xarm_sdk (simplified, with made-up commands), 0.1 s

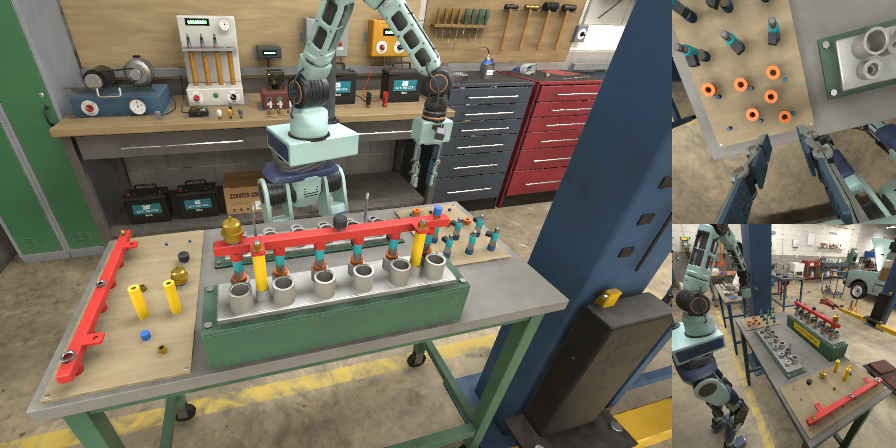R 405 202 125, -1 0 -100, -23 -97 0, 40. Base. Camera 1110 -516 567, -73 43 -54, 49 87 3
arm.set_servo_cartesian([405.2, 201.9, 125.0, 179.8, 0.4, -13.3])
arm.set_gripper_position(245)
base.move(0.0, 0.0, 0.0)

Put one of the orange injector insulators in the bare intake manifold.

arm.set_servo_cartesian([409.2, 197.2, 86.6, 179.9, -0.1, -14.0])
